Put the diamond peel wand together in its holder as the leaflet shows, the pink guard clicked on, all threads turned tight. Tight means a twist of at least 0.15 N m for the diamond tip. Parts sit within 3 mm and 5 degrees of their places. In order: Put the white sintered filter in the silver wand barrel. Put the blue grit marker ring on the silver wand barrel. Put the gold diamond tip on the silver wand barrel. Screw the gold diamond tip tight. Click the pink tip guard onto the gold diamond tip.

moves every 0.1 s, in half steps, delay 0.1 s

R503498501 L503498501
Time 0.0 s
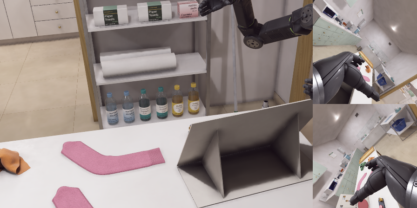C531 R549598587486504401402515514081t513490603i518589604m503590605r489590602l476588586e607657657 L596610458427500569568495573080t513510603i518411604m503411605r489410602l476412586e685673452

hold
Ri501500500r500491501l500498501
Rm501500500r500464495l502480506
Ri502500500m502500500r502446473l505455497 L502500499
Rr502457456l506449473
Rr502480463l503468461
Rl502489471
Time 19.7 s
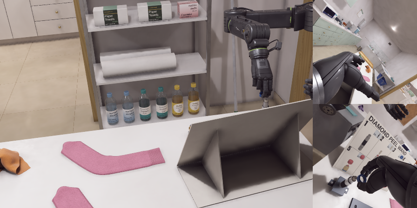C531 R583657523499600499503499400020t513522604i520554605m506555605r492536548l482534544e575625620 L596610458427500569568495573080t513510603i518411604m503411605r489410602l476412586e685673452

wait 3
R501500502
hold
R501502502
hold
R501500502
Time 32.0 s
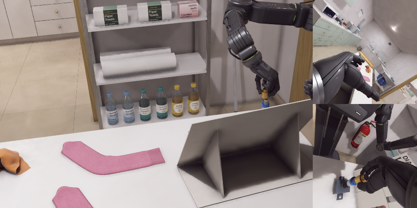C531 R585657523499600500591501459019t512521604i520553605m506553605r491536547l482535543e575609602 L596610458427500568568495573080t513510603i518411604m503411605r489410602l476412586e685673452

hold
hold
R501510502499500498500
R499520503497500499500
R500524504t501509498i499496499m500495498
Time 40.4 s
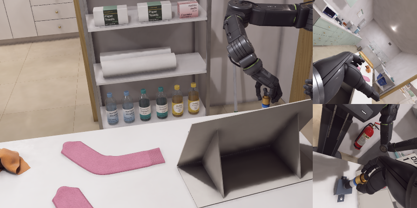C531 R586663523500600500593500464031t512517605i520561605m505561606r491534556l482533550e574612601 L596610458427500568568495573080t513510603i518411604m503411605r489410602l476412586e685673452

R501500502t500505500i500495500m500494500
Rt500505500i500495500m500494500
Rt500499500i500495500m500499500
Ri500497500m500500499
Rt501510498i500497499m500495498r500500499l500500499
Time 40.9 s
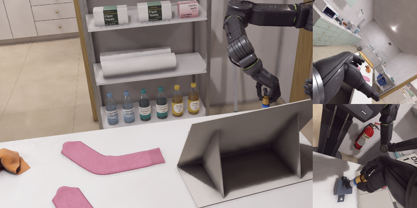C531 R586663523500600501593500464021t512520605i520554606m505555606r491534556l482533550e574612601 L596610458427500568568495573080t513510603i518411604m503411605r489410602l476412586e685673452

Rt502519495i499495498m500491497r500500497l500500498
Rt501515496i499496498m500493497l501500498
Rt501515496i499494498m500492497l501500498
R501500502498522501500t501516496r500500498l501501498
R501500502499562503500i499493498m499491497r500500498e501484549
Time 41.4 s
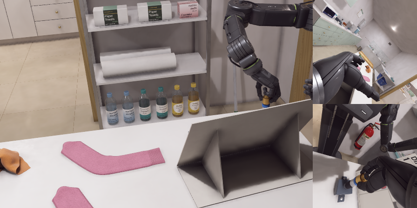C531 R586663523500600501593500464019t513522604i520554605m506554605r492534553l482533548e574612601 L596610458427500568568495573080t513510603i518411604m503411605r489410602l476412586e685673452

R501500502501600502500t501516495r500500498l500500498
R501498504500622500500t502517495m499490496r500500498l500500498e513448579
R501498504497630499500t503519494i498492498m500489496r500500498
R501498502496630500500t503521493i498491497m500489495r500501498l500500498e533398541
R501498502496624500500r500501498
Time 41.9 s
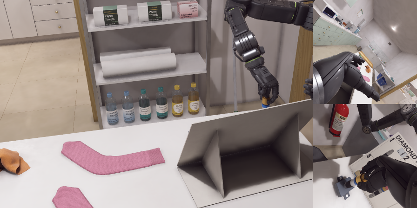C531 R586663523499600502554502416018t512523604i520554605m505554605r492534550l482534545e576604612 L596610458427500569568495573080t513510603i518411604m503411605r489410602l476412586e686673452

R503498503497612499500l500501498e550372479
R503500503497602499500e532420477
R503500503498602501500e511472479
R501498502498614501500r500501499
R498498501497626503500
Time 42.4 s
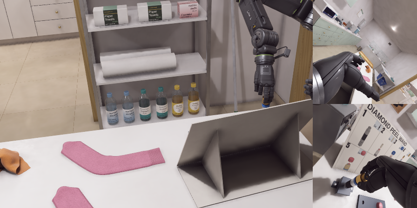C531 R586663523501600502478502403018t512523604i520553605m505554605r492534548l482535543e583585612 L596610458427500569568495573080t513510603i518411604m503411605r489410602l476412586e685673452

R498498501497632503500e502492416
R500498500497634503500e518474390
R502498499499634503500e542452373
R503498501501634502500e557448367
R501498504503634503500e577444364
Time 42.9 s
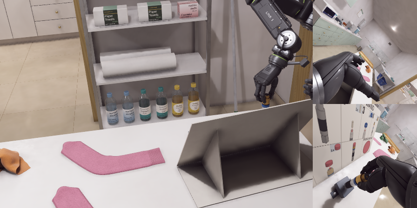C531 R586663523501600500410501457018t512523604i520553605m505554605r492535547l482535543e585582596 L596610458427500568568495573080t513510603i518411604m503411605r489410602l476412586e685673452

R501498504503634503500e585452369
R501498504501634504500t504520494r500501500
R503498503501608502500t502510498i499496499m500495498
R503498503501566502500t499500500i500501500m500500501r500499500
Rt500499500m500501500r500499500
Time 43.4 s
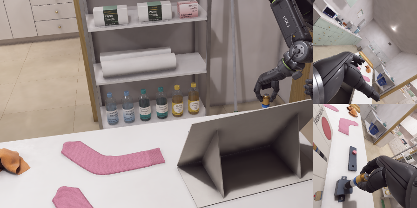C531 R585663523500600500411500546019t512522605i520553605m505554605r492536547l482535543e598575573 L597610458427500568568495573080t513510603i518411604m503411605r489410602l476412586e685673452

Rt500499500i500502500m500502500
Rt501499500i500502500m500502499
Rt501497500i500503500m500503500
Rt501496500i500505500m500504500r500499502l500499502
Rt501498500i500504500r500499505l500499504
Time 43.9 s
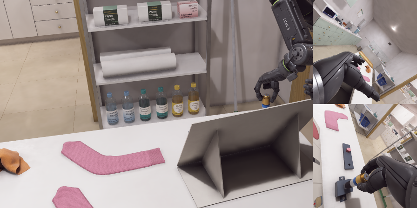C531 R586663523499600500417499556025t512520605i520557605m505557605r492535547l482535543e598576570 L596610458427500568568495573080t513510603i518411604m503411605r489410602l476412586e685673452

Rl501498504
Rm500501500l500500502
Rr500500502l501499502
hold
Rr500500502l501499502
hold
Rr500500502l500500501
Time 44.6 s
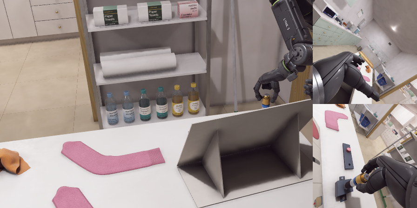C531 R586663523500600500417499556030t512518605i520561605m505561605r492534554l483532549e598576570 L596610458427500568568495573080t513510603i518411604m503411605r489410602l476412586e685673452

hold
R501500504500492500500
R501500504499456498500l500501501e498488522
R501500504499416498500
R501498502499384498500
R501498504500372500500e452506598
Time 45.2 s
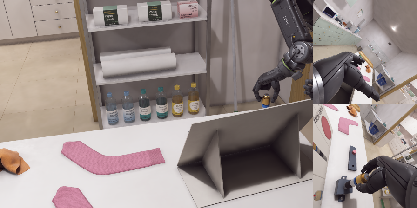C531 R585663523500600500405500532030t513518605i520561605m505561605r492534555l482533550e598574573 L596610458427500569568495573080t513510603i518411604m503411605r489410602l476412586e685673452

R503498503500368500500e433532615
R503498501500368500500
R501498502498368501500
R501498502497368499500
R503498503497368499500e470540608
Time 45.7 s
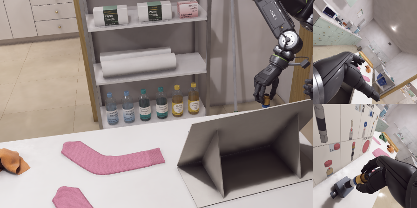C531 R586663523500600501418501443030t513518605i520561605m505561605r492534555l482533550e588578595 L596610458427500569568495573080t513510603i518411604m503411605r489410602l476412586e685673452

R502500506499370498500e473548592
R501498504497376499500e477548569
R497496499496384500500e467578555
R499496496495386498500e457616544
R497498499495382498500
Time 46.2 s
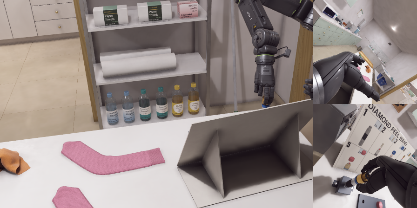C531 R586663523499600502492502400030t513518605i520561605m505561605r492534555l482533550e582586612 L596610458427500569568495573080t513510603i518411604m503411605r489410602l476412586e685673452

R499500503497374497500
R501498504497368497500
R505498502499366496500e480574431
R506498500499366496500e489544408
R506496500499392496500
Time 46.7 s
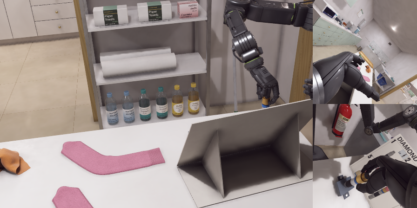C531 R585663523498600501572502431030t513518605i520561605m505561605r492534555l482533550e575610611 L596610458427500568568495573080t513510603i518411604m503411605r489410602l476412586e685673452

R504496500500432496500
hold
Rt500502500m500499500
Rt500506500i500496500m500495500
Rt500506500
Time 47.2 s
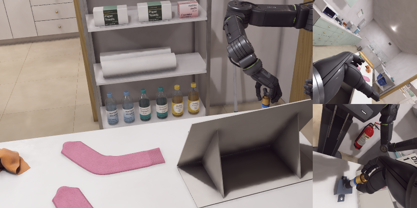C531 R586663523500600500593500464029t513519605i520561605m505560605r492534555l482533550e574613601 L596610458427500568568495573080t513510603i518411604m503411605r489410602l476412586e685673452

Rt500506500i500496500m500494500
Rt500501500i500496500m500497500
Ri500496500m500500499
Rt500503499i500499500m500498499
Rt501513497i500498499m500495498r500500499l500500499
Rt502520494i499494498m499491497r500500497l500500498
Rt501518495
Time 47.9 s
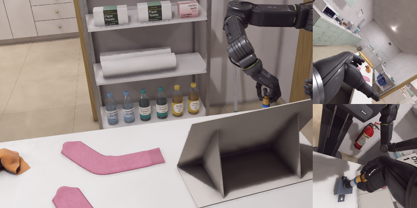C531 R586663523500600501593500464021t513522605i520556605m506556605r492534555l482533550e574613601 L596610458427500568568495573080t513510603i518411604m503411605r489410602l476412586e685673452

Rt501516495l501500498
R501500502498526501500i499493498m500491497r500500498l501500498
R501500502498566501500r500500498e502484555
R501500502500604500500r500500498l500500498
R501500504500624500500t501516495i499493498m500490496r500500498l500500498
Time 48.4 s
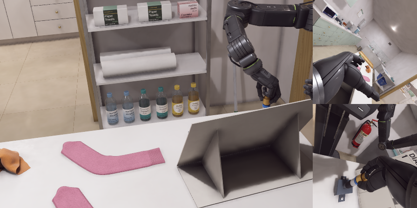C531 R586663522500600500588500453019t512524605i520555605m505556605r492534552l483533547e574612604 L596610458427500569568495573080t513510603i518411604m503411605r489410602l476412586e685673452

R501500504498630501500t502518494i499492498m500489496r500500498e520428565
R501498502498630501500t503520493i499491498m500488496r499500498l500500498
R501498502496624500500t503521493
R503498503497614499500i498491497r500501499l500501499e538392488
R503500503497606499500m499488495r500501499l500501499e520444486
